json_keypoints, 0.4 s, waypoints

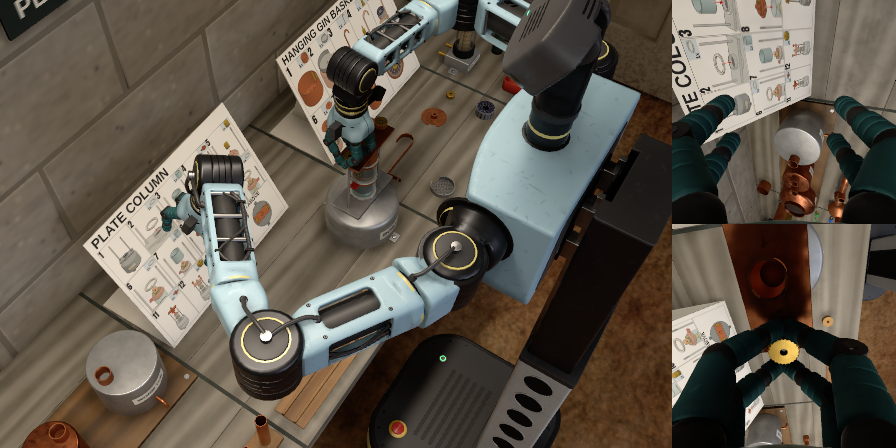R 399 -17 282, 0 0 -100, -99 13 0, 0, tips 19 -5 131, 19 5 131, -19 5 131, -19 -6 130. L 512 305 302, 34 6 -94, -94 2 -34, 79, tips 19 48 131, 19 -47 131, -19 -48 131, -19 48 131. Base. Camera -91 761 1358, 32 -48 -82, -83 -56 0
{"right": {"points": [398.2, -17.1, 401.7, 408.4, -18.3, 281.7, 388.6, -15.8, 281.7], "thumb": [18.8, -5.4, 130.5], "index": [18.6, 5.4, 130.7], "middle": [-18.6, 4.5, 130.8], "ring": [-18.6, -6.4, 130.4]}, "left": {"points": [470.7, 297.8, 414.9, 465.1, 305.7, 285.3, 558.5, 304.0, 319.3], "thumb": [18.6, 48.1, 130.9], "index": [18.6, -47.5, 131.2], "middle": [-18.6, -48.0, 131.3], "ring": [-18.6, 47.6, 131.1]}, "base": [0.0, 0.0, 0.000]}

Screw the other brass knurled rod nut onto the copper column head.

{"right": {"points": [399.1, -16.9, 401.2, 401.8, -26.1, 281.1, 395.9, -6.8, 281.2], "thumb": [18.7, 4.3, 126.2], "index": [18.6, -10.4, 122.7], "middle": [-18.6, -11.5, 122.7], "ring": [-18.6, 8.2, 122.7]}, "left": {"points": [471.2, 297.8, 415.0, 465.6, 305.6, 285.5, 558.9, 304.0, 319.4], "thumb": [18.6, 47.7, 130.7], "index": [18.6, -47.8, 131.2], "middle": [-18.6, -48.4, 131.2], "ring": [-18.6, 47.8, 131.1]}}
